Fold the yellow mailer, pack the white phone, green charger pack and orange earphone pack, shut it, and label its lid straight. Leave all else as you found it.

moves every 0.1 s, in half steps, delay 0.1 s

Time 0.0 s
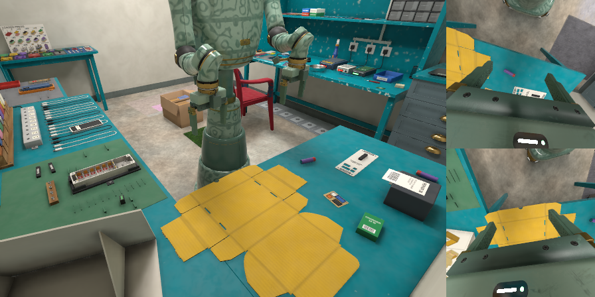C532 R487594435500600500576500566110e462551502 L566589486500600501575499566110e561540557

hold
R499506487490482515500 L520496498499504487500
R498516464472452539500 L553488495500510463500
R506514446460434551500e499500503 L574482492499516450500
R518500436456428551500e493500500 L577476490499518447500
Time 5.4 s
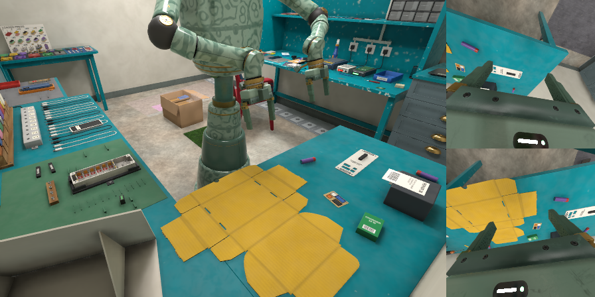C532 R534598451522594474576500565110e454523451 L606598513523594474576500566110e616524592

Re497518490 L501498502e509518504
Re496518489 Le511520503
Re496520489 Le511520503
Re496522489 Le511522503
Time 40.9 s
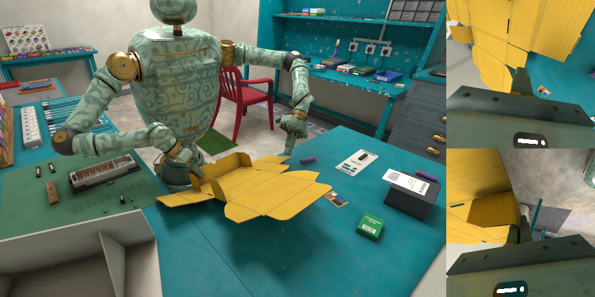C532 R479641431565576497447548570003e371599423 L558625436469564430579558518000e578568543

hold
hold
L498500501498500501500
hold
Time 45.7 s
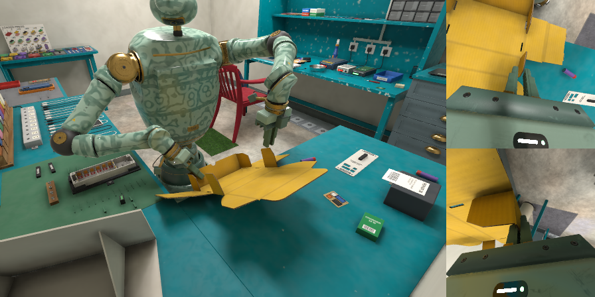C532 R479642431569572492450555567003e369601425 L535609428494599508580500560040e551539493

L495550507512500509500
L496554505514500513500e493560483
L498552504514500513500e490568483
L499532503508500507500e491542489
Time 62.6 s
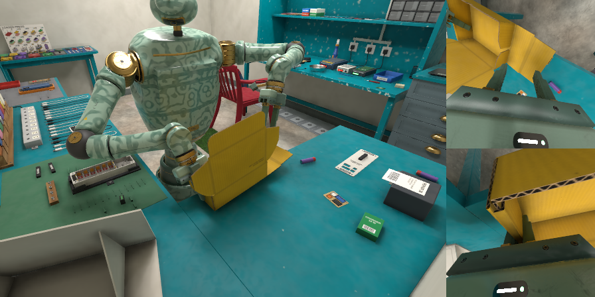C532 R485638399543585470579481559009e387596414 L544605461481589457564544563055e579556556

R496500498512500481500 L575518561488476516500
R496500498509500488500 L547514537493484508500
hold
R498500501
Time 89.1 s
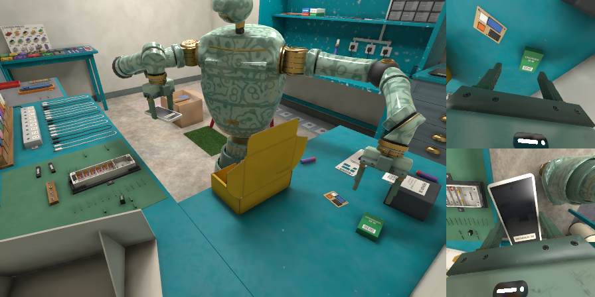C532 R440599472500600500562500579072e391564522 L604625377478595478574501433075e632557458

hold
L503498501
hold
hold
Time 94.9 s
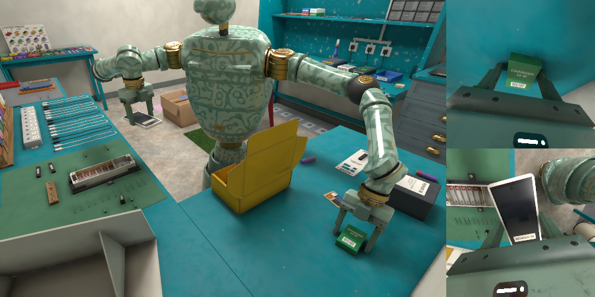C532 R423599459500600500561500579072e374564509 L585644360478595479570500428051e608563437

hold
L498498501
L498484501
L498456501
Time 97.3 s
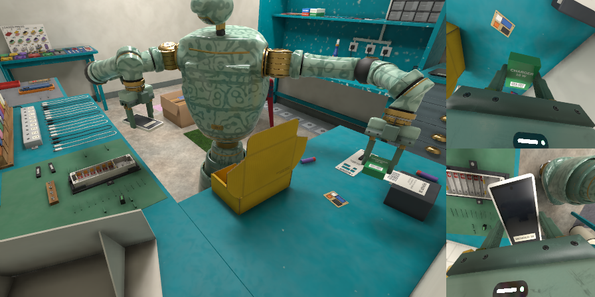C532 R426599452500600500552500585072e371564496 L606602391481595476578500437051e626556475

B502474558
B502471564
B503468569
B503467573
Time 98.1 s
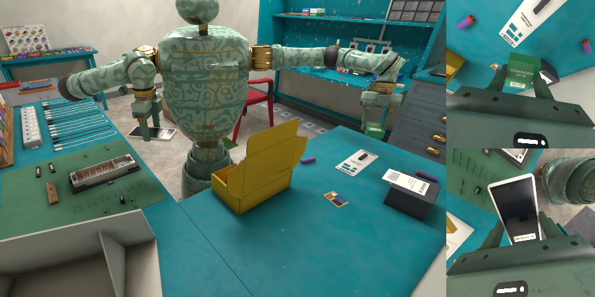C532 R442599430500600500511500599072e374564446 L631602451493595470597500476051e614556536

B503465578
B503466577
B503467573
B503468569
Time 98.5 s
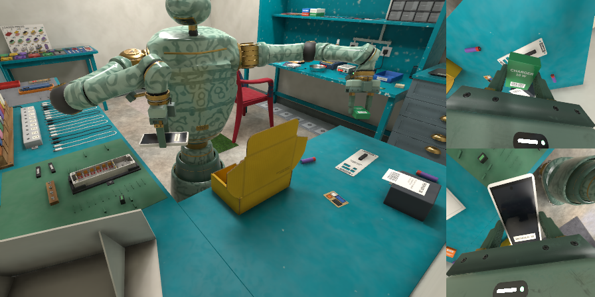C532 R455598421500600500487500599072e384564421 L634602486500595469600500499051e596556565

B502471564
B502474558
B502477551
B501480543
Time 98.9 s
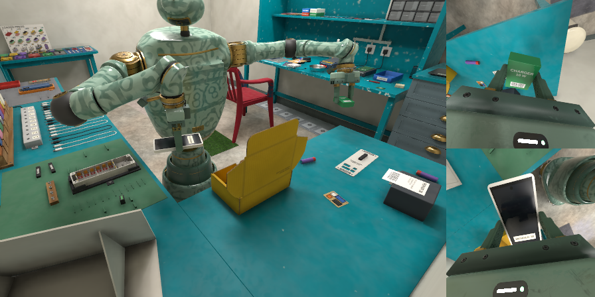C532 R465599417500600500469500595072e396564404 L629602513505595469598500518051e579556584

B501484534
B501488527
B500492518
B500496508
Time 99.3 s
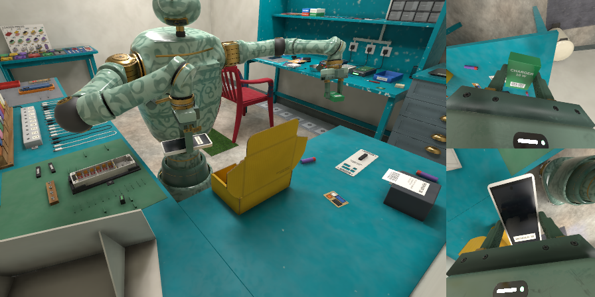C532 R471599415500600500461500592072e403564397 L626602525508595470597500526051e569556591

hold
hold
hold
hold
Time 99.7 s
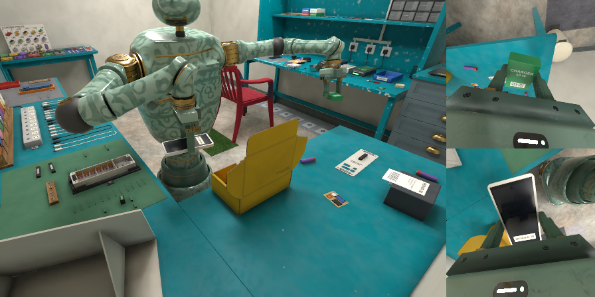C532 R471599415500600500461500592072e403564396 L626602525508595470597500526051e569556591

R544516504500494500500 L464496465500492500500
R592534507500488500500 L429494430500486500500
R611542508500484500500 L419494420500484500500
R612542509499484498500e606548524 L414492420498484501500
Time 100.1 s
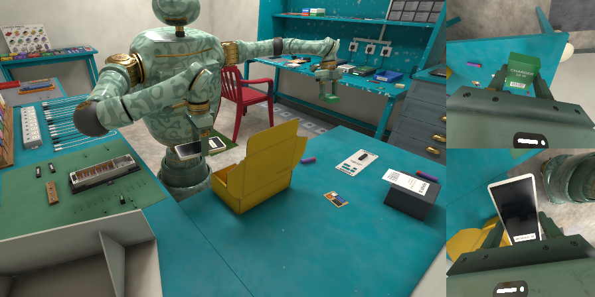C532 R487605416499600501454499589072e419569398 L614601513511595471594499534051e569555590

R608540511499486498500e603550535 L410492425498484501500
R608542511499486498500 L407492427499484503500
R607544510498484497500 L405494432499486503500
R600548509500486496500 L402496439500488500500
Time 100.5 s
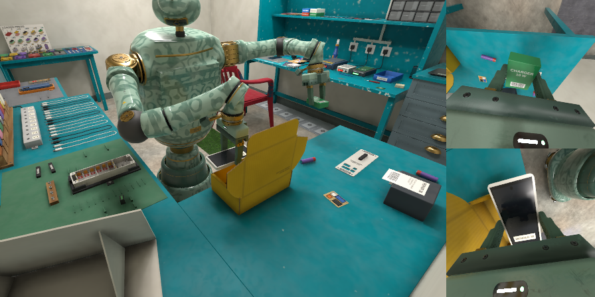C532 R511614418499600500445499583072e441579407 L594600497514595473589500546051e573554583

R569558507501490497500 L397494446500490500500
R538570501 L393494451499490503500e521478444
R519576496 L394494453499490503500
R507576496e502554531 L392494454500490500500
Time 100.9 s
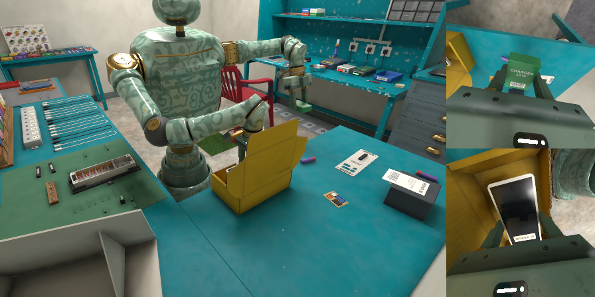C532 R521629419500600501441499581072e450589417 L572599485517595474585500553051e578550570

R502564496 L394496453500490500500
R501550497 L394496453499490503500
R500536500 L393496455499490503500
R498526501 L400496459501492502500
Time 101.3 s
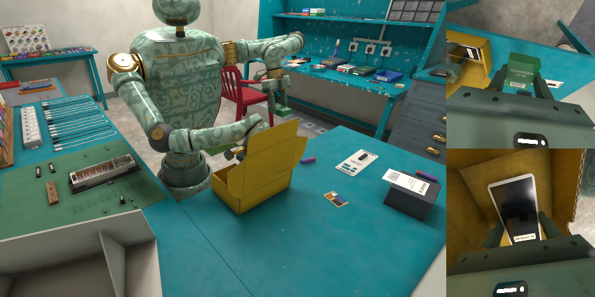C532 R522641418500600501441500581072e450596421 L548598475519595475580500560051e581543547

R498512501 L438496473500494500500
L479498491
hold
hold
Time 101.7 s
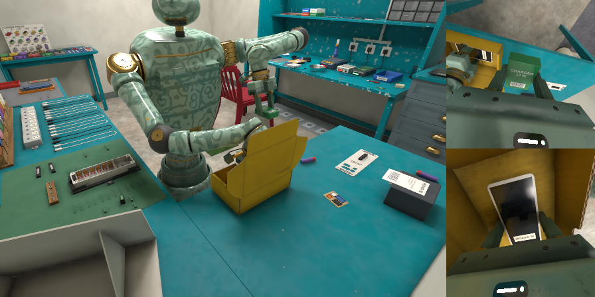C532 R522642418501600500441500581072e449597422 L541598472520595476579499562051e579539537

hold
hold
L502498499
hold
hold
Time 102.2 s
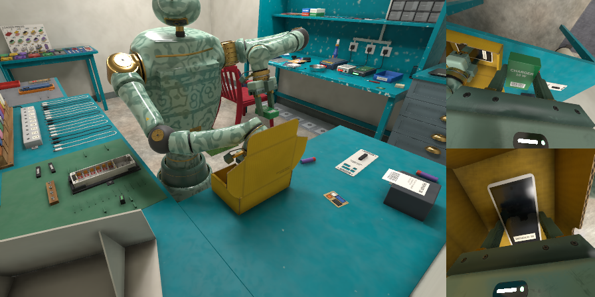C532 R522642418501600500441500581072e449597422 L541598471520595476579500562051e579539537

hold
R498502501501500502515
hold
hold
hold
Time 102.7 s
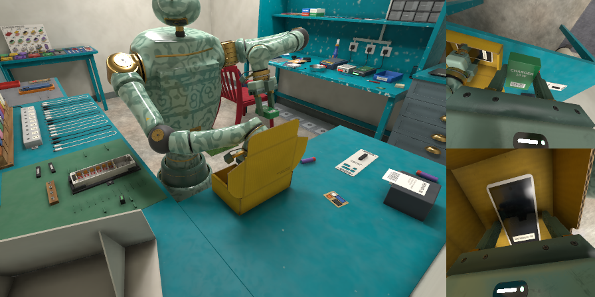C532 R522642418500600500441500581086e450597422 L541598471520595476579500562051e579539537

R500492500
R500472500
R499442503 L493506476
R498416501 L482522434500502500500
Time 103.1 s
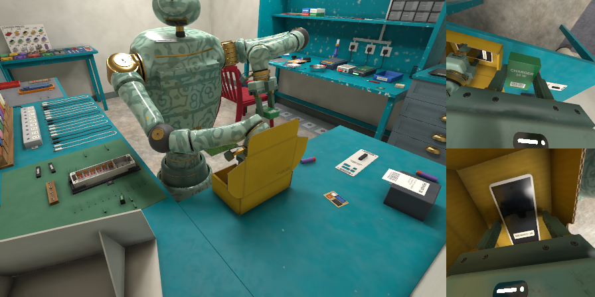C532 R522636418500600500441500581087e450594420 L541599469519595476579500562051e579540535

R493404495501500497500 L476534403
R481404490501504497500 L474538395500502500500
R456414484501512495500 L474538395498502501500
R425434474502520487500e417478444 L474536395
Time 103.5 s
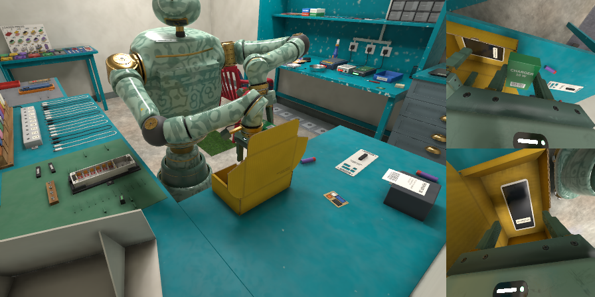C532 R517616416503600500445502583087e446582411 L536607447519595476580499561051e573544514

R403454464504524484500e388496447 L473538398497502499500
R394464460504526484500e376498458 L475544401
R399466452504530484500e375500471 L482552420498502501500
R408468440505534481500e380504484 L491562452
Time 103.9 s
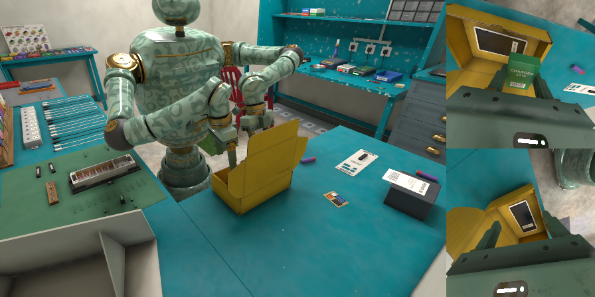C532 R496607406517599500463506593087e420582401 L531617426519595476580499560051e563553498

R427472422505540476500e396510496 L499572475
R456476401506544474500e427516505 L504574486
R482482385505546472500e461520509 L503566494
R502486379505546472500e491522508 L503554498
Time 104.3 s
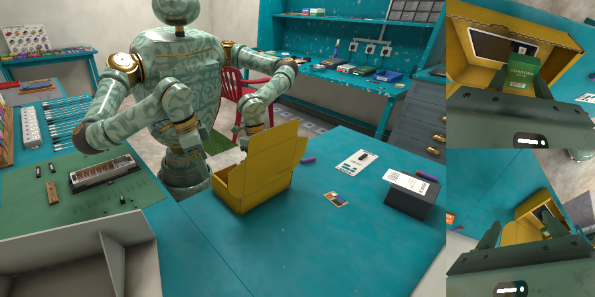C532 R486602385536593496496506600087e403585402 L531633423518595476580500560051e560564495

R510488378503544473500e511518507 L502542499
R515488378503544473500e522514506 L500530500
R510492406501536478500 L498518501
R506496455500518488500
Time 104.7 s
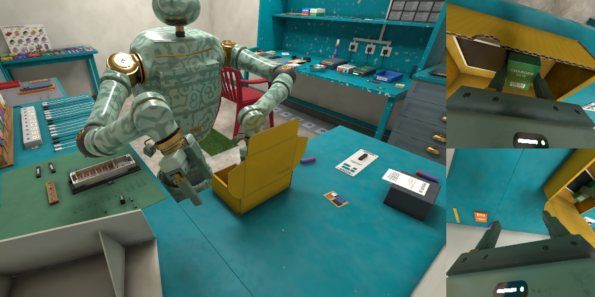C532 R488600361550586487527500596087e407588402 L531640422518595475580500560051e559569495

hold
hold
hold
hold
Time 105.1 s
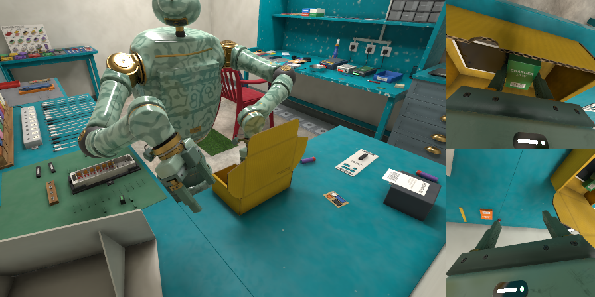C532 R489600359551585485528500596087e407588403 L531641422518595475580500559051e559569495

hold
hold
R501498502
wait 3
L501500502500500500515
hold
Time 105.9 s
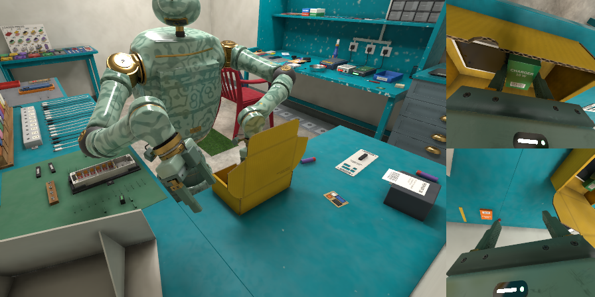C532 R489600359551585485528500596087e407588403 L531641422518595475580500559053e559569495

hold
L498498501
L498486501
L498466501
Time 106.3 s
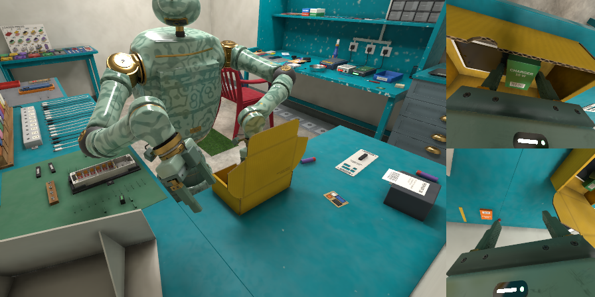C532 R489600359551585485528500596087e407588403 L531640422518595475580500560066e559568495

L499442503
L499418503
L504408514
L510410533499500498500
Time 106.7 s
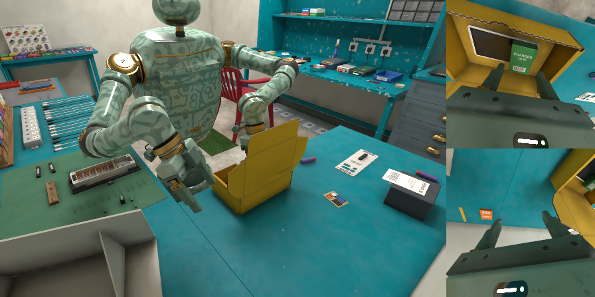C532 R489600359551585485528500596087e407588403 L532623424518595475580500559066e562558496

L519424561
L526444584
L528458597500498500500
L531462602499498498500
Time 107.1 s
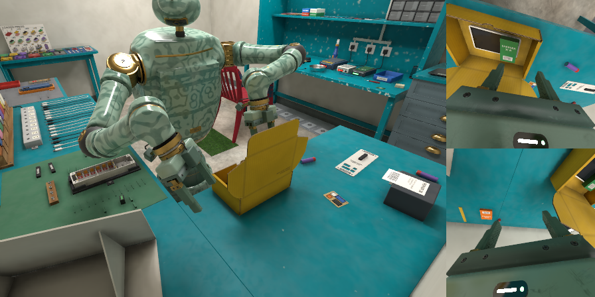C532 R489600359551585485528500596087e407588403 L537610440519595474580500560066e571548510

L531464602499498498500
L530464603
L530464603502498499500
L531464602501496497500
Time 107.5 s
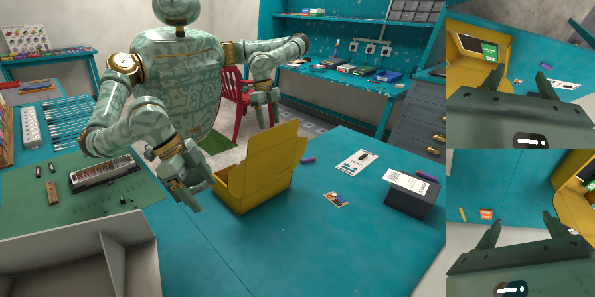C532 R489600359551585485528500596087e407588403 L543601462520594472580501561066e579543532

L525474578
L510488538
hold
L500502500
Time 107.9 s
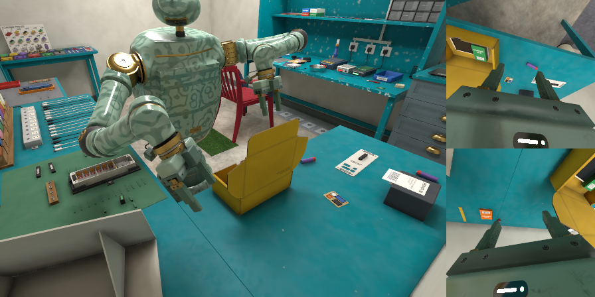C532 R489600359551585485528500596087e407588403 L546598472521594473579500562066e580541543

hold
R495498503 B501500501
R485498502500502500500 B502501503
R473500502500504500500 B505502507
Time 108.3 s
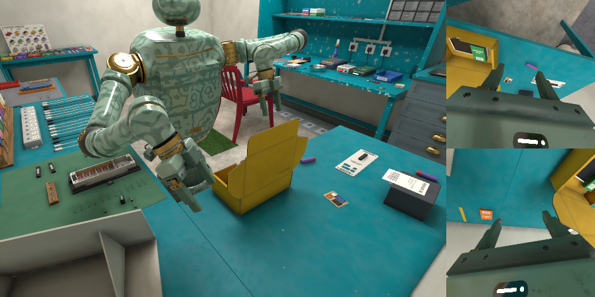C532 R488600359551585485529500596087e407588402 L547598473522594473578500562066e580541543

R463500503500504500500 B507503510
R453498502500504500500 B509504513
R444498503500506500500 B511504516
R436498505500508500500 B513505518
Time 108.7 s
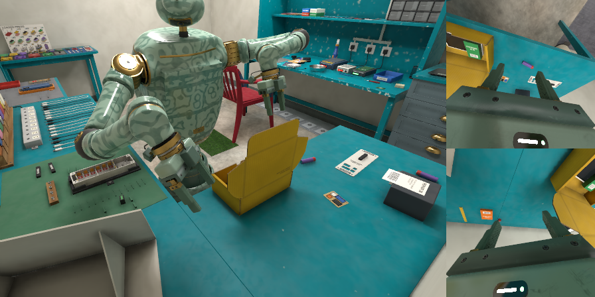C532 R488600359551584485529500596087e405588400 L553598475523594474576500565066e583541547

R432498507500508500500 B513505519
R432498507500506500500e435498515 B513506519
R431498505500506500500 B513506519
R433498504501508502500 B513505518
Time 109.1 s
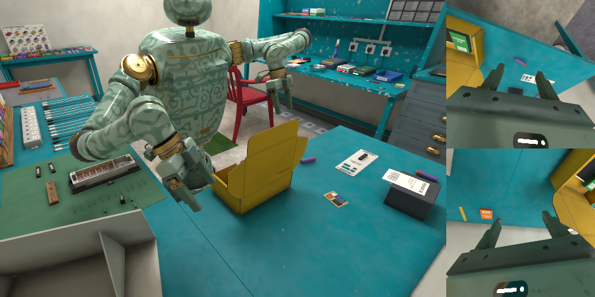C532 R488599360552584485529500596087e403588397 L561598478524594475572500569066e588541552

R440500505501506502500 B512504517
R446500503500506500500 B511504515
R456498504 B509504512
R468498505500502500500 B506503509
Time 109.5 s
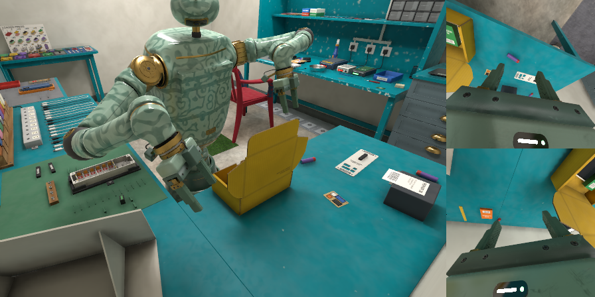C532 R489600359552584485528500596087e401584395 L568598481525594477569500573066e591541556

R480498502500502500500 B504501506
hold
R497500499
R498500501
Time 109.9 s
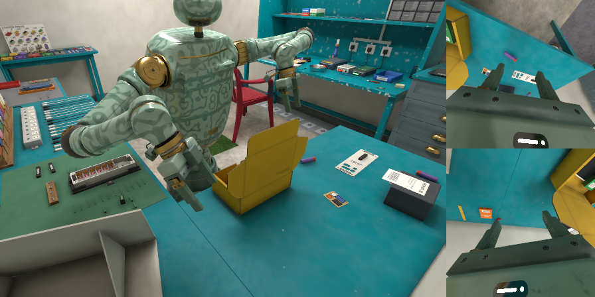C532 R489600359552584485528500596087e400583395 L569598481525594477568500573066e591541557

hold
hold
hold
B501500500
B504502499
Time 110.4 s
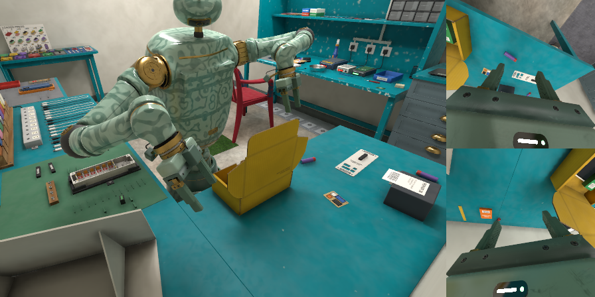C532 R489600359552584485528500596087e400583395 L569598482525594477568500573066e591541557

B508504499
B512506498
B516507498
B519509497
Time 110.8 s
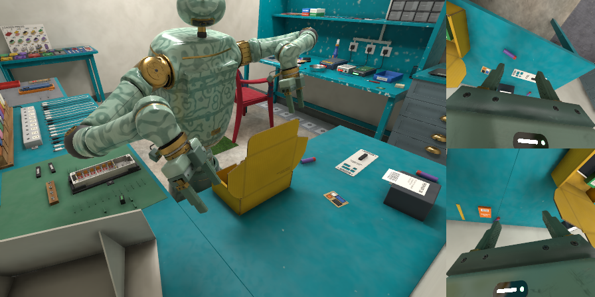C532 R493600357552584485529500596087e405583394 L574598479525594477568500573066e597541554

B521510497
B523511497
B525512497
B526512496
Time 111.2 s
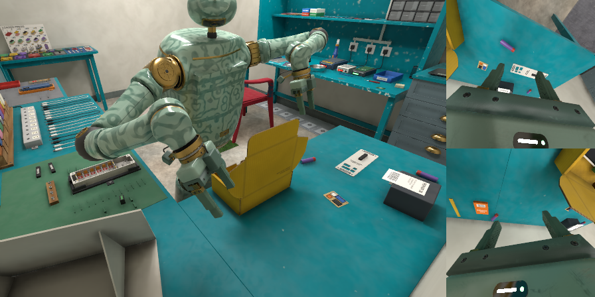C532 R503600354551584484530500595087e415583391 L585598475525594477569500572066e608541550

B526512496
B526512496
B525511497
B523511497
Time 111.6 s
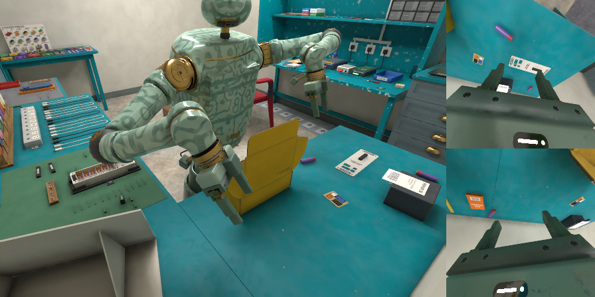C532 R513600349551584484531500595087e425583387 L596598469525594476570500572066e620541544

B520510497
B518508497
B514506498
B511505498
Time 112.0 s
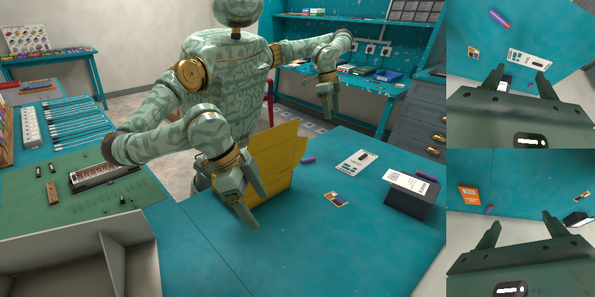C532 R520600346551584483532500595087e432583385 L604598465525594476570500571066e629541540

B507503499
hold
hold
hold
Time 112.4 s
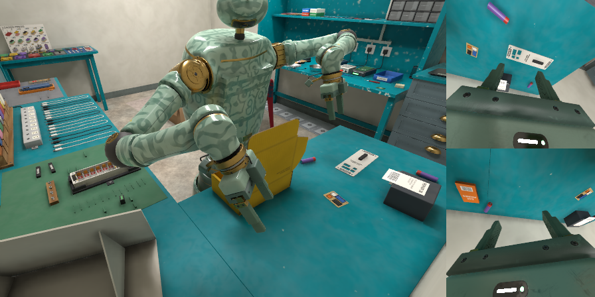C532 R521600345551584483532500595087e434583384 L606598464525594476571500571066e631541539

hold
hold
R489524460503514505493
R478548418506528510500
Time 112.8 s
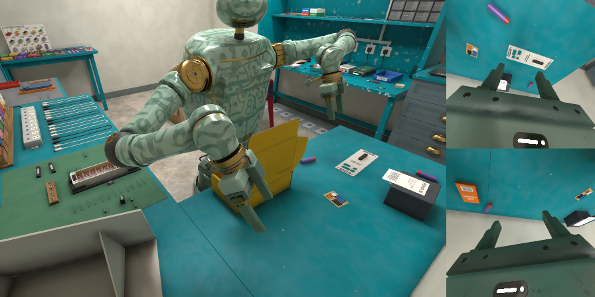C532 R520602342549585482536500593080e435583384 L606598465525594476571500571066e631541539

R474558404509532511500
R474560404507534512500
R473558405507534512500
R473556405507534512500
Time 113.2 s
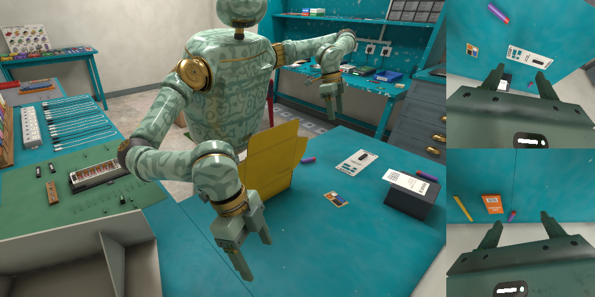C532 R515615320536591477557498582080e445586381 L606598464525594476571500571066e631541539

R472558403505534513500
R475554413504532511500
R484532449502520508500
R494508482
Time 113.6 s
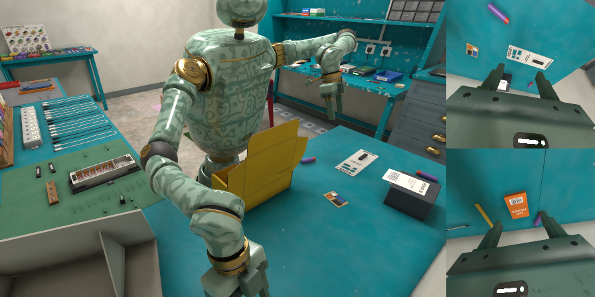C532 R511625303524594476573499568080e459586377 L606598464525594476571500571066e631541539

hold
hold
R507532496
R515564489500498500500
